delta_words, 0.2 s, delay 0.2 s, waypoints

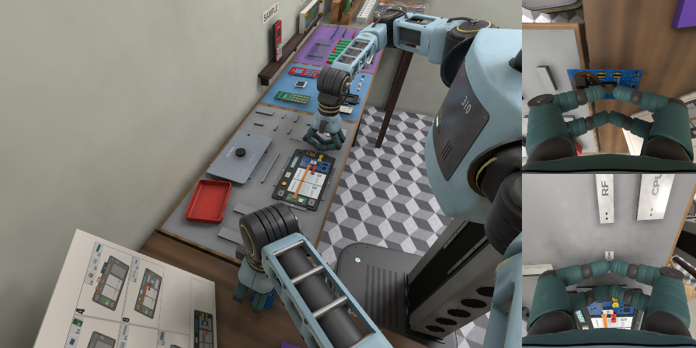R 162 588 649, -3 100 -8, 89 0 -45, 0, tips 19 -6 109, 19 8 109, -19 6 108, -19 -7 108. L -36 555 217, -13 99 5, -41 -1 -91, 8, tips 19 12 109, 19 -12 109, -19 -6 107, -19 6 107. Base. Camera 586, -4 73 68, 100 5 0

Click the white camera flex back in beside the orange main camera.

R left 7 up 18 near 8 tipaway 0t500503499i500497498m500499499r500501499 L right 0 close 8t500496498i500506496m500504497r500496497 B501500500
